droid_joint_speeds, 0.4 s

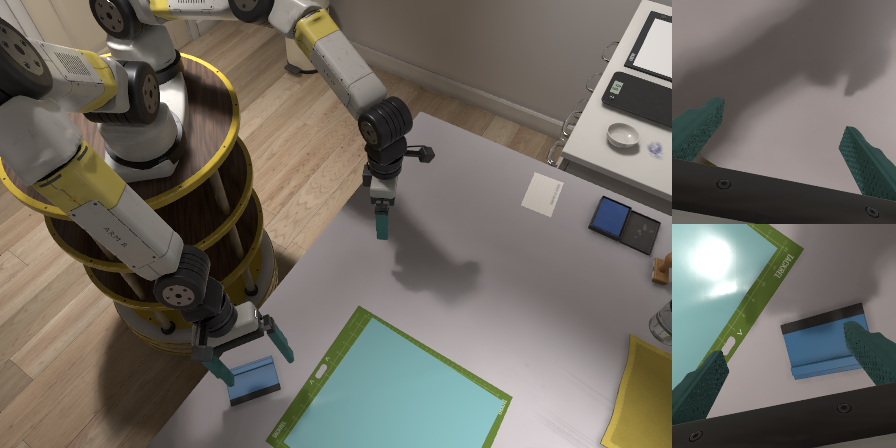R joints -77 -34 -146 120 -77 7 -98, 263 -654 831, 28 -28 -92, -96 -9 -26, 110. L joints -36 74 30 50 139 -66 43, 579 -376 854, 8 -4 -100, -37 -93 1, 110. Camera 351 -961 1699, 11 56 -82, 98 -20 -1

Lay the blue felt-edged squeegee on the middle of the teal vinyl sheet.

[0.04, -0.21, 0.23, 0.15, -1.57, 0.72, 1.32, 0.00, 0.00, 0.00, 0.00, 0.00, 0.00, 0.00, 0.00, 0.00]
